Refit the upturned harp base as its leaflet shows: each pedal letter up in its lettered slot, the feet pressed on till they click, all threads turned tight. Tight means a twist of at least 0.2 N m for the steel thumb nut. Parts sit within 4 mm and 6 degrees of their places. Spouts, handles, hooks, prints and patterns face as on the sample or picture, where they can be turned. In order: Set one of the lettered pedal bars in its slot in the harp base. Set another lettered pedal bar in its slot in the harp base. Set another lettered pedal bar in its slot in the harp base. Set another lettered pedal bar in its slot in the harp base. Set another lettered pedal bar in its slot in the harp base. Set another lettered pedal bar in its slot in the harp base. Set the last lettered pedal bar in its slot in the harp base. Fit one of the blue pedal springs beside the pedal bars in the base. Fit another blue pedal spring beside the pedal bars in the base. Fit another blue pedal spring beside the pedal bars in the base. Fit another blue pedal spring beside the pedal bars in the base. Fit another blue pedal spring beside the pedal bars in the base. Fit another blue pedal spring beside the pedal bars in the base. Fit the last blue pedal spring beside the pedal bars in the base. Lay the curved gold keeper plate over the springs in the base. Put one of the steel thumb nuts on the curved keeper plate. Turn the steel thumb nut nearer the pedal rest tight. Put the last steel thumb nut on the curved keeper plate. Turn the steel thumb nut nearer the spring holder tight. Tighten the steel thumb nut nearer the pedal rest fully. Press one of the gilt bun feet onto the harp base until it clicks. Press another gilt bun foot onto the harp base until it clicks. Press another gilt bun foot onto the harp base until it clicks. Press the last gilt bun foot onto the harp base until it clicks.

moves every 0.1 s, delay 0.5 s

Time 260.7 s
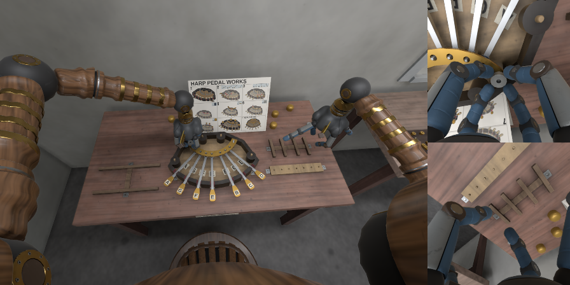C558 R616683372500600500490500599038t500471679i643500660m500528679r354500658e651625273 L473705379500600500422500437031t500525678i526500678m500475678r475500678e393578341 E496558

L499499499500452500500e497516494
L499499499500452500500
L499499499501451500500
L499500499501451500500
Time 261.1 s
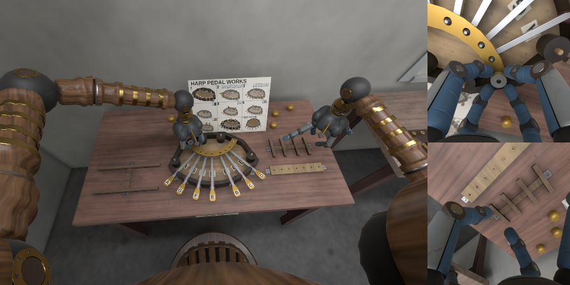C558 R616683372500600501490499599038t500471679i643500660m500528679r354500658e651625273 L473705379500600500475500403033t500526679i527500679m500474679r474500678e390586338 E496558

L499500499500451500500e499519493
L499500499500452500500
L499499499501452500500
L499499499501451500500
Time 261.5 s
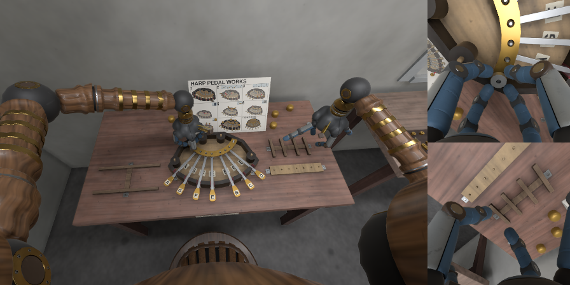C558 R616683372500600500490500599038t500471679i643500660m500528679r354500658e651625273 L473705379500600500547500412033t500526679i527500679m500474679r474500678e388592335 E496558

L500500498500451500500e500521490
L500499499500452500500
L499500498500451500500
L499500499501450500500e503522490
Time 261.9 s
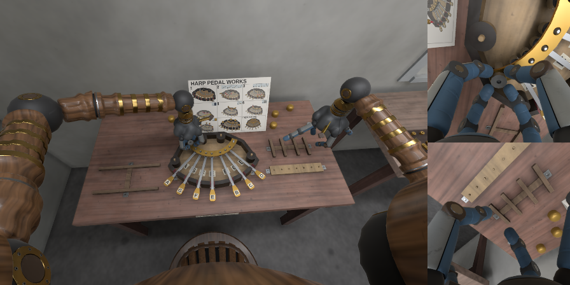C558 R616683372500600501490499599038t500471679i643500660m500528679r354500658e651625273 L473705379500600499594500467033t500526679i527500679m500474679r474500678e387599332 E496558

L499499499501449500500
L499499499500449500500
L499500499500449501500e507524489
L500500499500449501500
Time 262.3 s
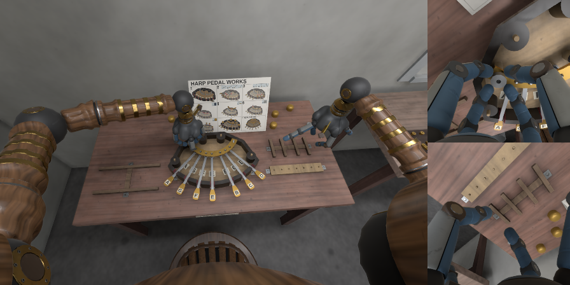C558 R616683372500600500490499599038t500471679i643500660m500528679r354500658e651625274 L473705379500600499592500539033t500526679i527500679m500474679r474500678e386607328 E496558

L500500498501451500500
L499500499501455500500e506514492
L499500499500458500500
L499499499500455500500
